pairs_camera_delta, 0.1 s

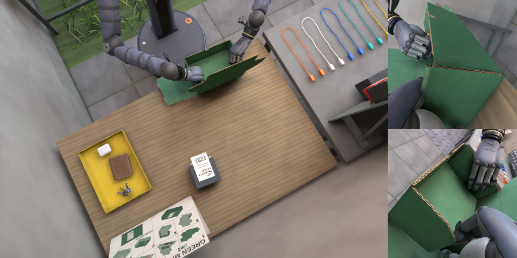R 8 -241 1192, 13 32 94, 89 -45 3, 0, tips 19 41 123, 22 54 125, 4 51 124, -12 49 121, -27 50 109. L 222 -332 1215, 18 69 70, 89 -42 18, 8, tips 17 -37 123, 21 -59 125, 4 -60 124, -12 -62 121, -27 -62 109. Base. Camera 1174, 0 -15 -99

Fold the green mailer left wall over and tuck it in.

R: position x=+2 y=+3 z=+2 rotation rx=+0.1 ry=-0.1 rz=+0.0 thumb thumb_x=-2 thumb_y=+16 thumb_z=-7 index index_x=-1 index_y=-12 index_z=-5 middle middle_x=+0 middle_y=-5 middle_z=-3 ring ring_x=+0 ring_y=+0 ring_z=+0 little little_x=+0 little_y=+0 little_z=+0 | L: position x=-1 y=+1 z=+24 rotation rx=-2.4 ry=+1.5 rz=+0.7 grip=-7 thumb thumb_x=+3 thumb_y=-26 thumb_z=-12 index index_x=+0 index_y=+12 index_z=-5 middle middle_x=+0 middle_y=+4 middle_z=-2 ring ring_x=-1 ring_y=+1 ring_z=+0 little little_x=+0 little_y=+1 little_z=+0 | base forward=+0 left=+0 turn_left=+0.0
